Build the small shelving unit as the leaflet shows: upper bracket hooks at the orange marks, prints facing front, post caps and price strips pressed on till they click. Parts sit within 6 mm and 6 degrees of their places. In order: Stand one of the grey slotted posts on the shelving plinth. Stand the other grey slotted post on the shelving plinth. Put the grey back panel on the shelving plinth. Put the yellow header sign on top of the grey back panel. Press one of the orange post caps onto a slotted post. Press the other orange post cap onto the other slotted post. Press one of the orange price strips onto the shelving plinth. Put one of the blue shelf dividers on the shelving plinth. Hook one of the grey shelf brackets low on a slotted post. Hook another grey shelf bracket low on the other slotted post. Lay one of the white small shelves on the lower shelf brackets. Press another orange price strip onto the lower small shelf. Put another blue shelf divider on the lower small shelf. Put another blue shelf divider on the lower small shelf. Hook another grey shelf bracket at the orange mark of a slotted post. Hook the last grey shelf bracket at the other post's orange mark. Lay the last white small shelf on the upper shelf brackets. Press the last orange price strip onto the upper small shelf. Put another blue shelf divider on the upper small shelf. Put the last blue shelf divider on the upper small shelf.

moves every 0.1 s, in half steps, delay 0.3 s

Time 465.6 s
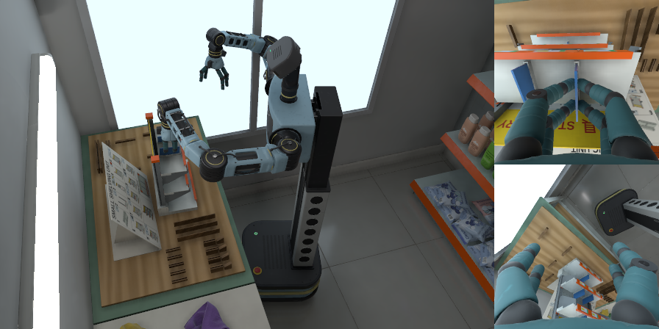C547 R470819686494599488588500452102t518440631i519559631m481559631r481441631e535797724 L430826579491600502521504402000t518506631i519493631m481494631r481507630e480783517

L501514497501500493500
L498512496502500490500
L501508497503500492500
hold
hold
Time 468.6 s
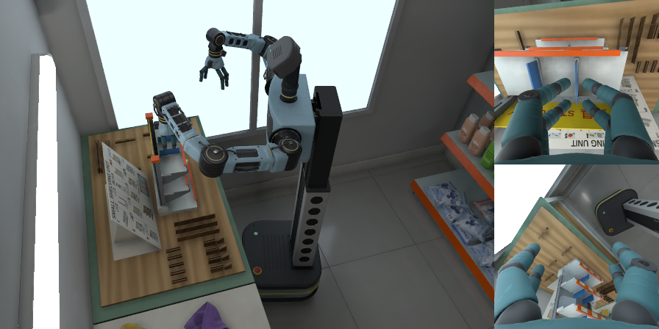C547 R470819686494599488588500452102t518440631i519559631m481559631r481441631e535797724 L430818579496600503521504402016t518516631i519484631m481484631r481517631e480779519

L557468418500544504500
L561468414500548504500
L563476413499548503500
L563484413499550503500
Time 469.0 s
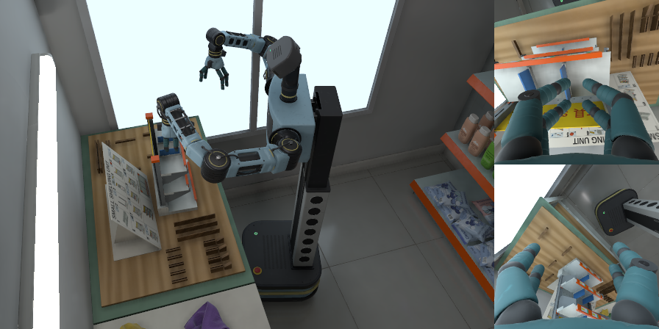C547 R470819686494599488588500452102t518440631i519559631m481559631r481441631e535797724 L435815572495600504508504400016t518516631i519484631m481484631r481517631e483779510

L561496414499550503500
L563506413499550503500e570514423
L563520413499550503500e579516424
L563532413499550503500
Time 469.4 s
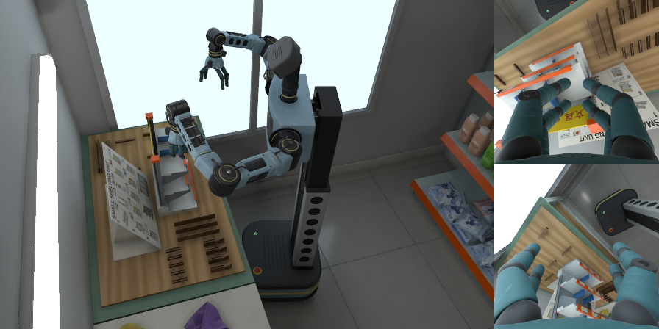C547 R470819686494599488588500452102t518440631i519559631m481559631r481441631e535797724 L445811558493600506481504402016t518516631i519484631m481484631r481517631e492780496

L563544413499550503500
L563554411499548503500
L563568413499548503500
L563576413499548503500
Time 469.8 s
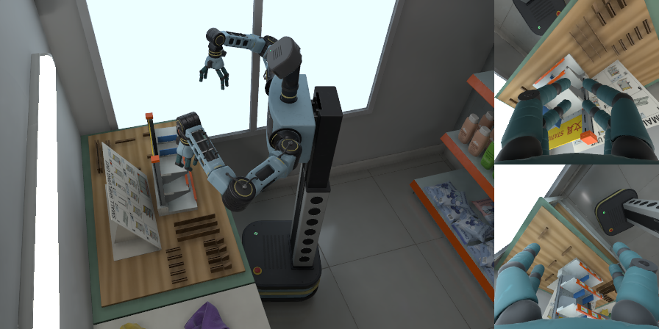C547 R470819686494599488588500452102t518440631i519559631m481559631r481441631e535797724 L455813544492599508454503411016t518516631i519484631m481484631r481517631e504783483

L560580416499548503500
L558578421499546503500
L550566433499538503500
L539550449498530501500
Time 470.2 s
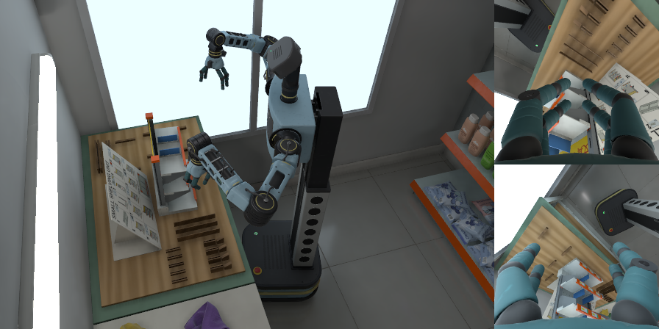C547 R470819685494599488588500452102t518440631i519559631m481559631r481441631e535797724 L464823530492599510431502427016t518516631i519484631m481484631r481517631e522788473

L524530470498518501500
hold
hold
hold
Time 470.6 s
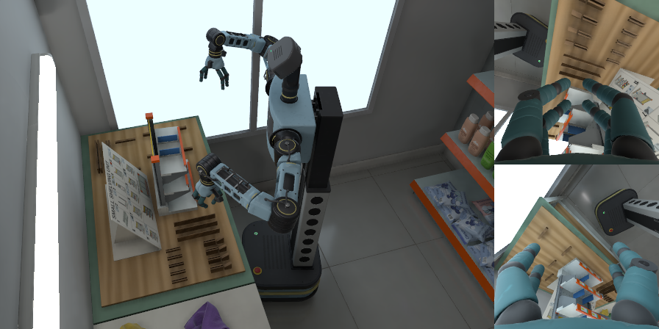C547 R470819685494599488588500452102t518440631i519559631m481559631r481441631e535796724 L473835519492599512417500445016t518516631i519484631m481484631r481517631e539789470

hold
hold
hold
hold
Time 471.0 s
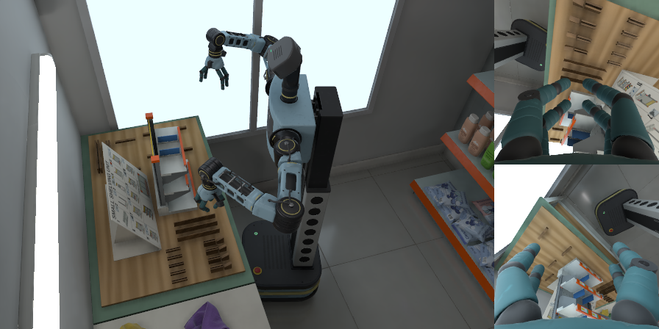C547 R470819685494599488588500452102t518440631i519559631m481559631r481441631e535796724 L474837517493599511415500448016t518516631i519484631m481484631r481517631e542789469

hold
hold
hold
hold
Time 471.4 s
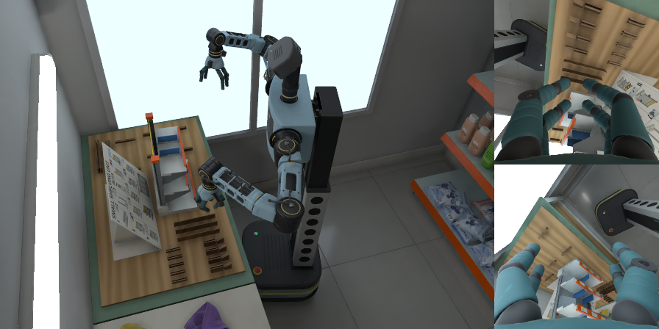C547 R470819685494599488588500452102t518440631i519559631m481559631r481441631e535796724 L474837517493599511415500448016t518516631i519484631m481484631r481517631e542789469

hold
hold
hold
hold
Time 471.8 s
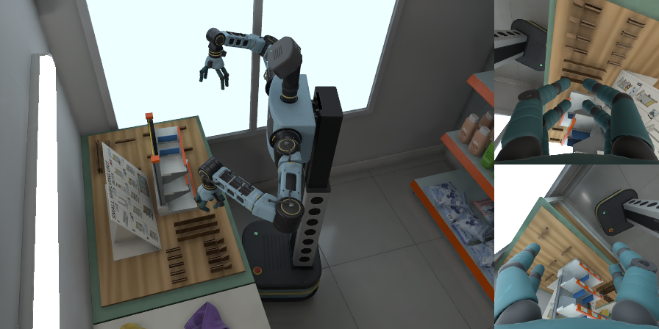C547 R470819685494599488588500452102t518440631i519559631m481559631r481441631e535796724 L474837517493599511415500448016t518516631i519484631m481484631r481517631e542789469

done
